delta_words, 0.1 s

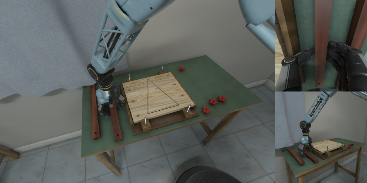R -175 586 407, -3 100 -1, -96 -3 -27, 43, tips 0 -34 176, 30 32 178, 0 32 178, -30 32 178. Base. Camera 1385, -4 74 67, 100 5 0

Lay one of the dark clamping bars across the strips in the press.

R down 1 close 2t500502500i500498500m500499500r500498500 B500500500
